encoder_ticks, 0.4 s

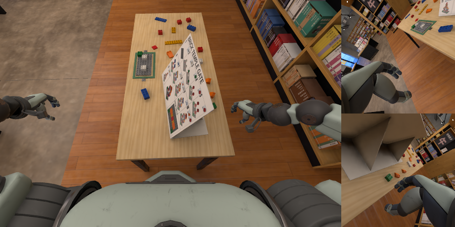R joints 127 82 33 129 36 20 -75, 408 -294 848, -1 0 -100, 94 33 -1, 44, tips 13 11 104, 20 68 105, 5 67 105, -8 34 56. L joints 160 25 -46 128 -22 8 -38, 383 439 939, -1 -1 -100, -98 -18 1, 44, tips 13 -11 104, 20 -68 105, 5 -67 105, -8 -34 55. Torso joints 707. Base. Head 0 62. Camera 115 1 1423, 47 0 -88, 0 -100 0
3499,2977,2424,3512,2455,2280,1191,44,13,11,104,20,68,105,5,67,105,-8,34,56,3863,2334,1527,3500,1800,2136,1613,44,13,-11,104,20,-68,105,5,-67,105,-8,-34,55,707,0,0,2048,2047,2753

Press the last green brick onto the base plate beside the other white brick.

3430,2866,2427,3462,2368,2285,1232,43,13,11,105,20,68,105,5,67,105,-8,34,56,3862,2334,1528,3499,1801,2136,1614,45,13,-11,104,20,-68,105,5,-67,105,-8,-34,55,707,0,0,2048,2047,2753
